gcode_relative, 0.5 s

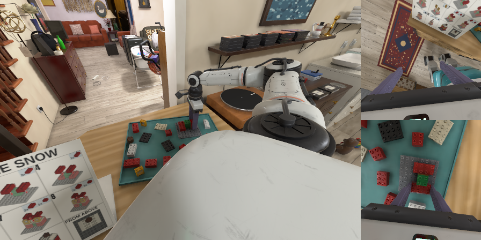R 331 -596 37, 0 0 -100, 66 -75 0, 62. L 269 258 382, 0 0 -100, 0 -100 0, 128. Base. Head -60 40. Camera 112 -74 532, 38 -66 -65, -87 -50 0

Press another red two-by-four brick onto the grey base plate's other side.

T1 G91 G1 X-0.2 Y-0.2 Z-15.8 A0.2 B0.5 C0.0 S52.3
